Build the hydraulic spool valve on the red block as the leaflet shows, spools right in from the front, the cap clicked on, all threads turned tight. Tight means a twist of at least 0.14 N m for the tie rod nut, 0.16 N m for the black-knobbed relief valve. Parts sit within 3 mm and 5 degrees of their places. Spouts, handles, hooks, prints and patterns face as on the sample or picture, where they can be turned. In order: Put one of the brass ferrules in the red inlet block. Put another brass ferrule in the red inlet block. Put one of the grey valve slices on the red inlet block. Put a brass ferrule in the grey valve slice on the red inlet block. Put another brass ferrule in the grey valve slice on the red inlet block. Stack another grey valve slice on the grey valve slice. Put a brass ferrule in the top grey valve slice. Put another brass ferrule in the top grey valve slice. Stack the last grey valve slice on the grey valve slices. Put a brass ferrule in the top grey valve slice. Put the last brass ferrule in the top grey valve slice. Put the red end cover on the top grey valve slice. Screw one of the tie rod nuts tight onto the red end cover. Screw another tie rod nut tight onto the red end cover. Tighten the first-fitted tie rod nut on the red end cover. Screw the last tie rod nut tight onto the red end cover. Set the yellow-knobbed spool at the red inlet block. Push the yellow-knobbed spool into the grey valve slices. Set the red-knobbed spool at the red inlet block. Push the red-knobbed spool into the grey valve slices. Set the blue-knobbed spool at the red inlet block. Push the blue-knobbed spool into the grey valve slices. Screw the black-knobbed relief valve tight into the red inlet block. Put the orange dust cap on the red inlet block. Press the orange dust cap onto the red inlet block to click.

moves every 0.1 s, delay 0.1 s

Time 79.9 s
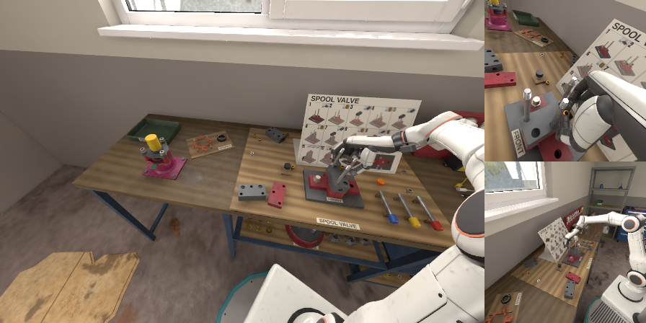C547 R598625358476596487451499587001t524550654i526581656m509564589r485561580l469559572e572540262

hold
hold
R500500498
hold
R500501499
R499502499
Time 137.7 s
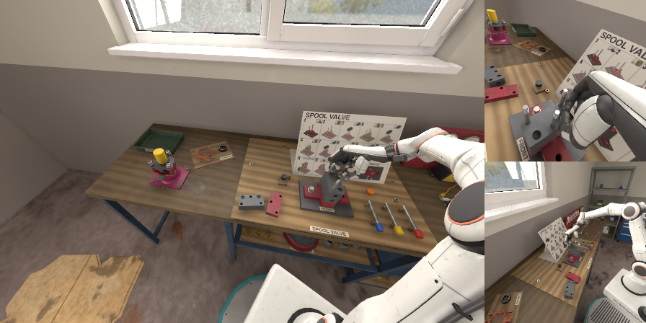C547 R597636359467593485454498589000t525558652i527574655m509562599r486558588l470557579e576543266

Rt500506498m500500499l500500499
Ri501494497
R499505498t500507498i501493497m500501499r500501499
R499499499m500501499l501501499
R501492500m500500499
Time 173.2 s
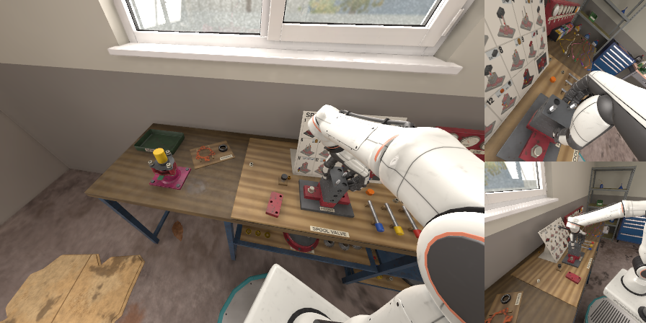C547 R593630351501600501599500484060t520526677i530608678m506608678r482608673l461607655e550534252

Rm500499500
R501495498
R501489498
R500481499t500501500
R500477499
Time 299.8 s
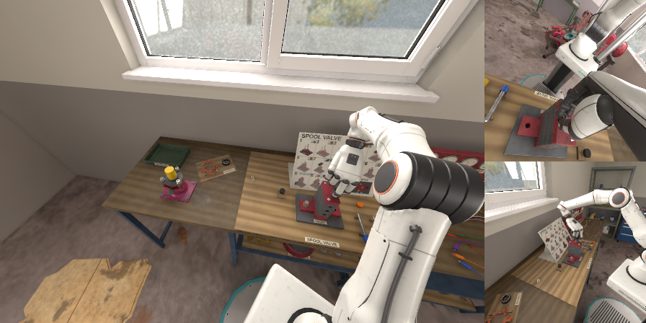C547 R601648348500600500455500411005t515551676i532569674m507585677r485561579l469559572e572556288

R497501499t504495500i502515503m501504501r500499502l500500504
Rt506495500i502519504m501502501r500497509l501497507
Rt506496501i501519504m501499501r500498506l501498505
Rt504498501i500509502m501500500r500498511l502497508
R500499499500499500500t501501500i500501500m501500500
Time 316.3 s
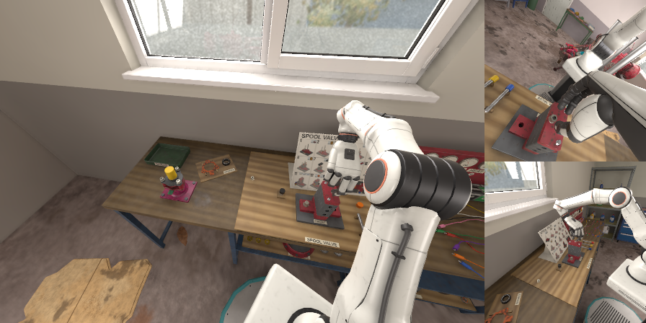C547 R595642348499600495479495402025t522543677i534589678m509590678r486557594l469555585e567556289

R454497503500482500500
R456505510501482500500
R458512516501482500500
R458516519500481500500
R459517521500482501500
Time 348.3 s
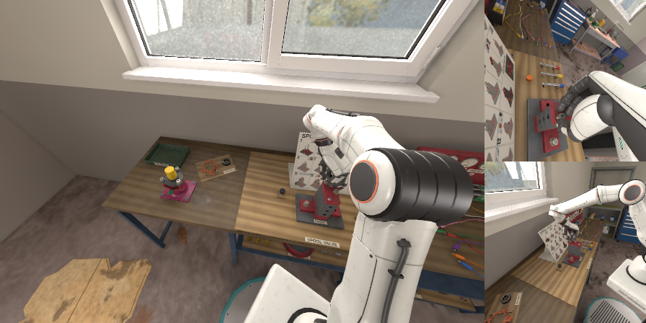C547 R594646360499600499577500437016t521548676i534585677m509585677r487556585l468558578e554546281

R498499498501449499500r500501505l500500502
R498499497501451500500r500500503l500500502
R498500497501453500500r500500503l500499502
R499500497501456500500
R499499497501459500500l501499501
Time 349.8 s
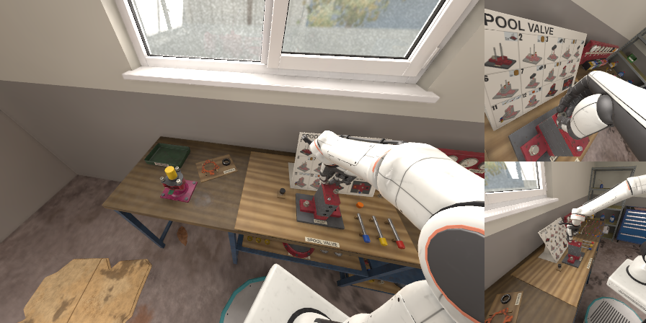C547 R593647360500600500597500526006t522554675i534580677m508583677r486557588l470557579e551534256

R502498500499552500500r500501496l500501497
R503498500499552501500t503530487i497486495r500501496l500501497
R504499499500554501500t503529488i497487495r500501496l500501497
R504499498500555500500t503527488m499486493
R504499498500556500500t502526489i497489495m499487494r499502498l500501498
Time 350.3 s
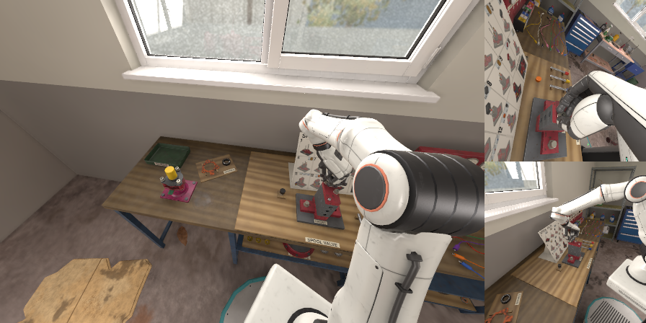C547 R593647360500600500576500435005t522554675i534579677m509583677r486558582l469559574e554547281

R504499497501556501500t502524490i497490496m500489495
R503499497501555501500r499502499
R503499497501555501500r500502499
R503500497501553501500
R503500497501550501500
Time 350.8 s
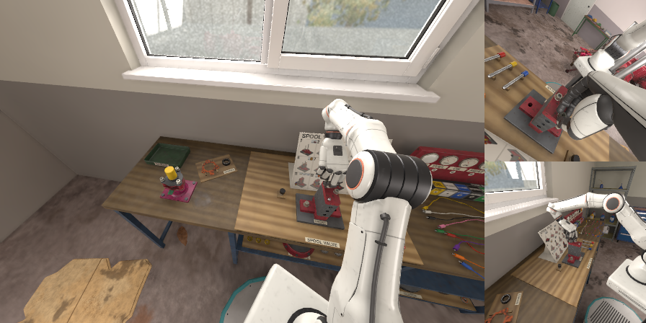C547 R594647360501600500483500401006t522554675i534579677m508583677r486560580l469560572e567562296

R503500496501547501500
R503500496501545500500t502523491i498491496m500490495
R502499497501532500500t501510497i499496499m500495498
Rt501500500i500501500m500499500
Rt501499500m500501500
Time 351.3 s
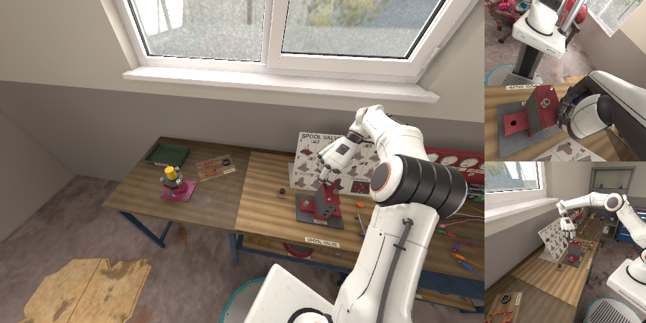C547 R595647360500600499417499444006t521554675i534579677m508584677r486561579l469560572e576562292

R501500498501500500500t501498500i500502500m500501500
Rm500502500
Rt501499500m500501500
Ri500501500
R501498498501499500500
R500498499501486500500
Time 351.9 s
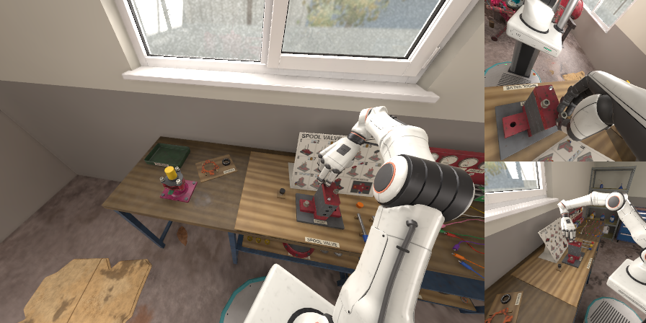C547 R595647360500600500416500446011t522551675i534582677m508586677r486561579l469560572e577561291

R499498499500469500500
R499498500499459500500m500499499
R499498500499453499500r501500500l499500500
R498498500499451499500
R497498499499447499500
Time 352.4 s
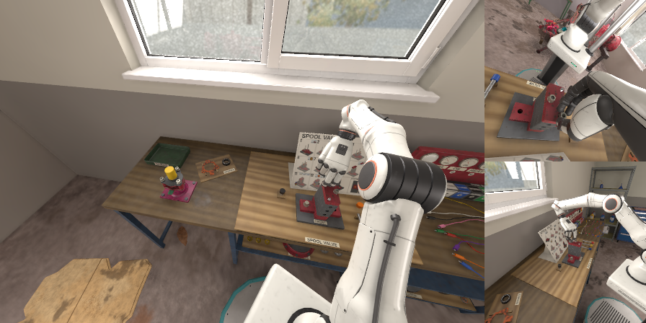C547 R595647360499600501458501409012t522551675i534582677m508587677r486561579l469560572e571563296

R498497499499445499500m500499500r499500500l501500500
R498497498499445499500m500498500
R498497498499445499500
R497498499499445499500
R497498498500445499500t499501499
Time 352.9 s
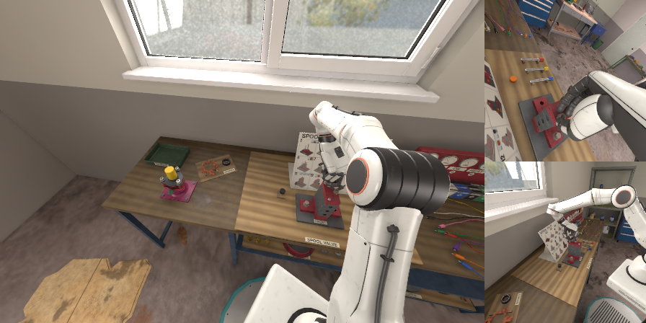C547 R594646360498600500555501416012t522550676i534582677m508584677r486561580l468560572e557551287

R498499498501446499500
R498499497501447499500
R498499497501450499500
R498499498501452500500
R499500497501454500500
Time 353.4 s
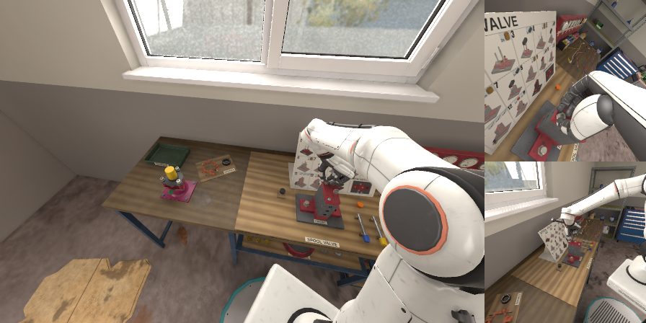C547 R594647360500600499600500501011t522551675i534582677m508584677r486561580l468560572e551537263

R499500497501457500500
R499500497501462500500
R500499498502474500500
hold
hold
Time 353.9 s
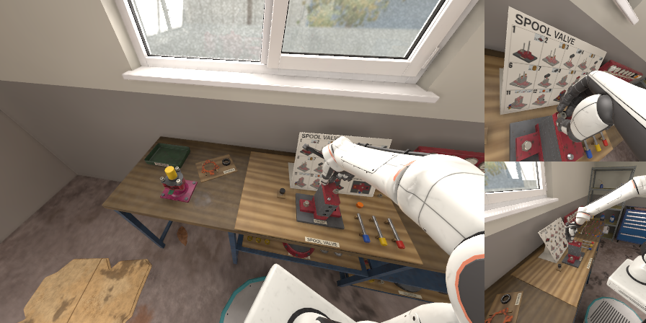C547 R593647360501600499575500567011t521551675i534583677m508584677r486561580l468560572e551532247

hold
R500499499500500500500t500496502i500501501m501502501r500497510l501497509
R500500499t500499502i500498501r500496514l502496513
Rt500500502
R500500500500503500500t500504500
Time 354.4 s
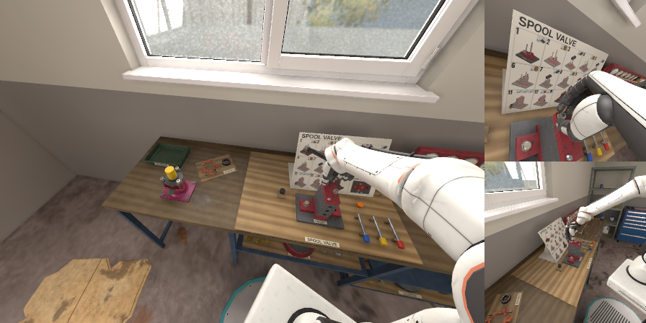C547 R593647360500600499574500568015t521548676i534583678m509586678r486558588l469556580e551532246

R500499500500518500500t501512496i498495498m499494498r500500499l500500499
R500499499501533500500t503525490i497489495m499487495r500500496l500500496
R501499500501542500500t504529487i497486494m499485493r500500496l501501496
R502499500500547500500t504529487i497485494m500486493r500500496l501501496
R502499501499550500500t503531486i497484493m499485492r500500496l501501496
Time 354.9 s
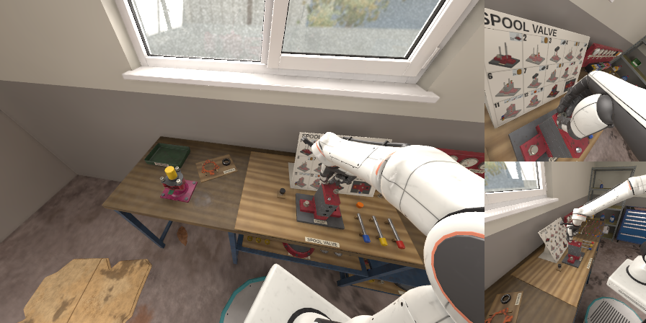C547 R593647360500600501595500532006t522554675i533580677m508584677r486557590l470556581e551534254

R502499500499552500500t503532486i496483493m499484492r500501496
R503499500499552500500m499484493r500501496l500501497
R504499499499553500500t503531487m500486494r500501496l500501497
R503499498500555500500t503530487i497485494m501487494r499501496l500501497
R503499497500556501500t502529488i497486495m501489495r499501497l500501497
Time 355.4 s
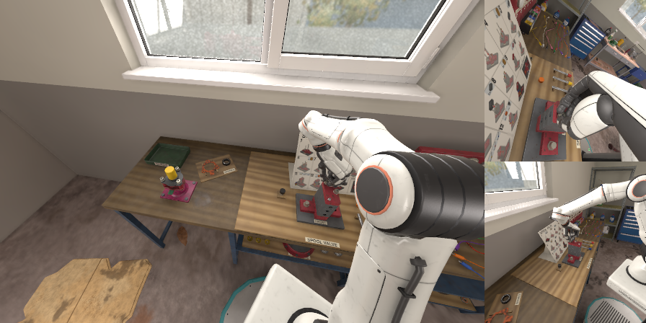C547 R594647361500600500580500440004t522555675i533578677m507581676r486558584l470558576e553546280

R503499497500555501500t502527489i497487495r499502498
R503500497500555501500t501525490i497488495m500490495r500502498l500501498
R503500497501555500500t501523491i498490496m500491496
R503500497501554501500t501521492m500492496r500502499
R503500497501550501500t501520493i498491497m500492497
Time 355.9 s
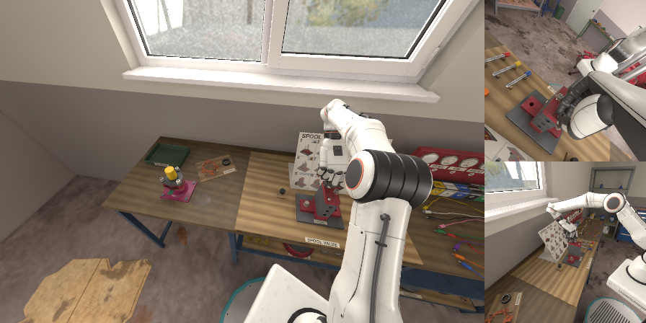C547 R594647361501600500489500401005t521554675i533578677m508582677r486560580l469559572e566562296

R503500497501548501500
R502500496501546501500m500491496
R502500497501537501500t501511496i499495498m500495498
R501500498501519501500t500501500i500499500m500499500
R501500498t500499500i500501500m500501500
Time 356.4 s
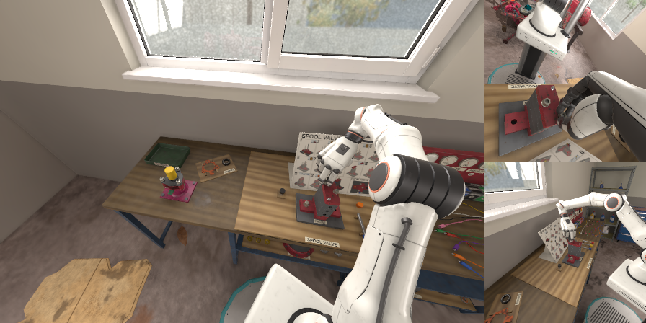C547 R595647360500600499418500443005t520554675i534578677m508583677r486561580l469559572e576562293

Rt500498500i500502500m500501500
Ri500503500m500502500
Rt501499500
Rt501499500m500501500
hold
Ri499500499
hold
R500498499500491500500
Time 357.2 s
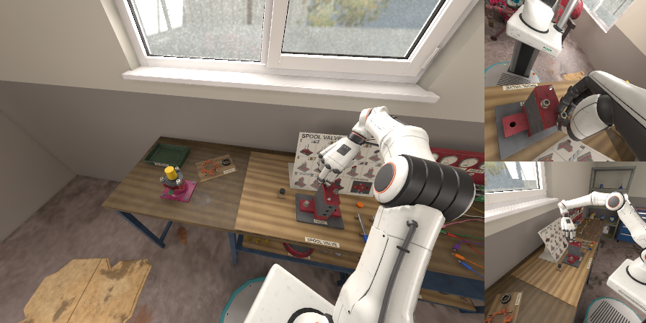C547 R595647360499600500416500446012t521551675i534582677m508586677r486561580l469559572e577561291

R499497499500474500500m500500499
R499498499500461499500r501500500l499500500
R499498500500454499500
R498498500499451499500
R498498500499448499500r499500500l501500500
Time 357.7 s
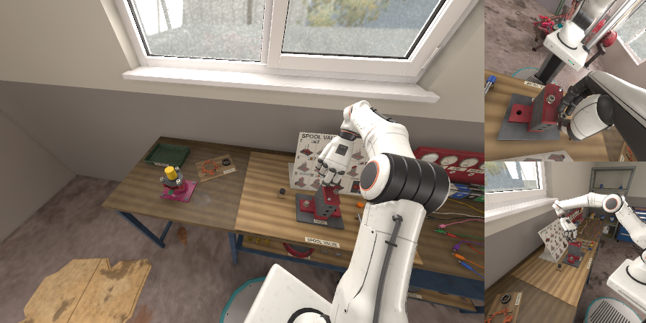C547 R595647360499600501452501412012t521551675i533582677m508587676r487561580l468559572e572563296

R498498499499446499500m500499501
R498497498499445499500i501500501m500497501
R498497498499445498500
R498497499499444498500
R498498499499444499500
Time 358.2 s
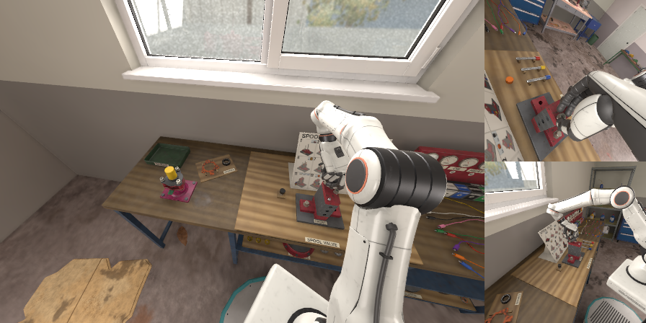C547 R594646360499600500549501413011t521551675i534582678m508584677r486561580l468559572e558553289

R498499498500446499500
R498499497501447499500t499500499
R498499497501449499500
R498499498500450500500
R499499498501453500500m500500499
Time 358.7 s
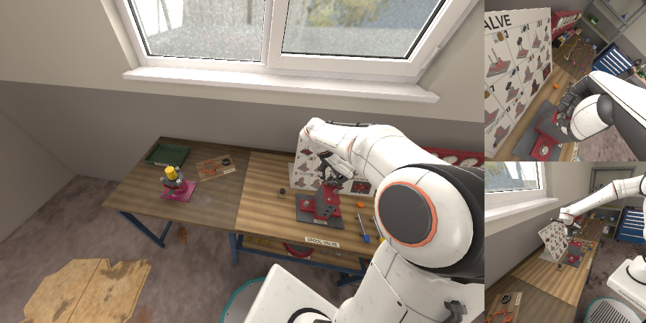C547 R594647360500600499600500494011t521550675i534582678m508584677r486561580l468559572e551538265

R499499497501456500500
R499500497501459500500
R500500498502469500500t501500501i499498500r500496514l502496512
R500499498502486500500t503515496i498491497m500493498r500497511l502497510
R500499499t504528489i496485494m500487495r500499504l501499504
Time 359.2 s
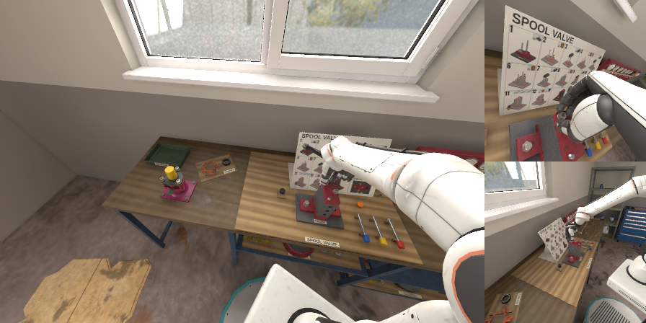C547 R593647360501600498576501565011t520550675i534582678m508584676r486559583l469558575e551533247

Rt504531487i496484493m500485493r500500496l501501496
R500499500501511501500t504530487i497484494m500484493r500500496
R500499500501528501500r500501496l501501497
R500500501500540500500t504526490i497486495m499485494r500501496l500501497
R501500501500546499500t504529488i496485494m499482492r500501496l500501497
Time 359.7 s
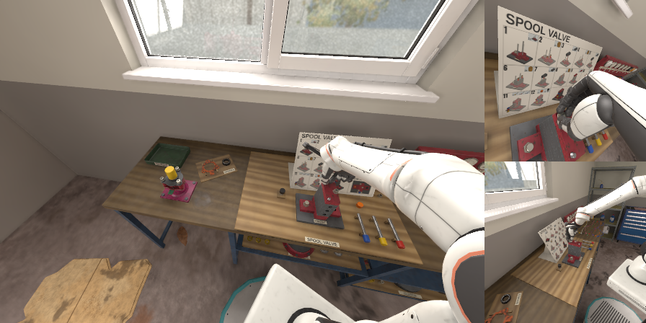C547 R593647360500600500585500552004t521555674i534578677m509583677r486558585l470557577e551533249

R501500501500549499500t504527489m499483492r499501496l500501497
R502501500500551500500t504524490i497487494m499485492
R501504500499552501500t503515493i498492496m499489494r499502498l500501498
R502504500499554501500t503512495i498494497m500492495l500501499
R502505500499554501500t503511496m500492496r500502499
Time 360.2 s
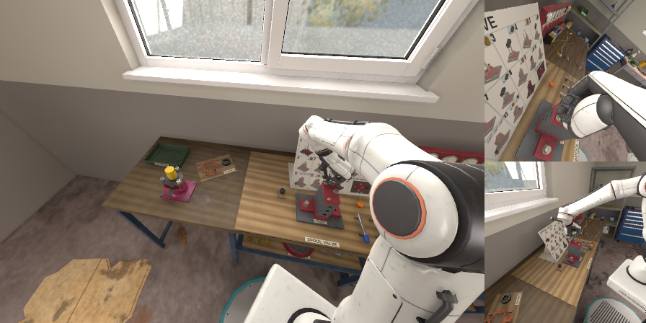C547 R593646360500600501593500464000t521563672i533574675m508580676r486560580l469559573e552541272

R503505499499555501500
R503505499500555501500
R503505498500555501500
R503505498500555501500
R503505498500554501500
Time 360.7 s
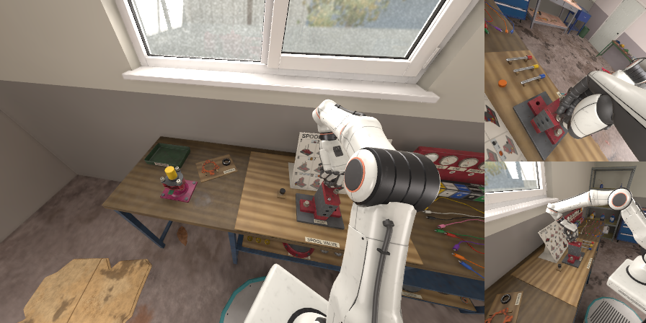C547 R594646361500600500518500402000t521563672i532575675m508580676r486561580l469559572e562558294

R503505498500552501500
R503505498500549501500
R503506498501546501500
R503505498501541501500t503511495
R503505498501526501500t502505498i499497499m500495498r500499502l501499502
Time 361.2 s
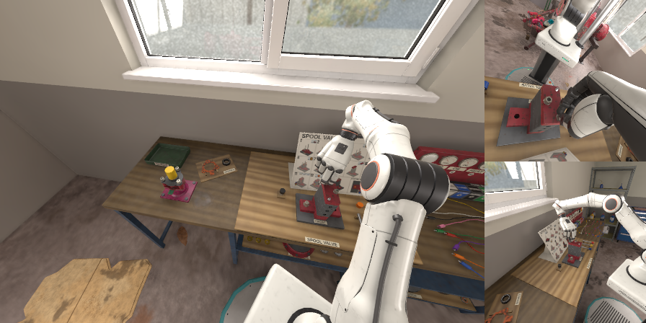C547 R595646361501600499430500428000t521563672i532575676m508580676r486561580l469559572e575563295

Rt501493502i500504501m501501500r500497509l501498504
R502505498501501500500t501485505i501510502m501505502r500497507l501497510
Rt501482505i501511502m501506502r500498510l501498506
Rt501480506i501510502m501506502r500499507l500499503
Rt501477507i501503501m500502501r500499504l500500502
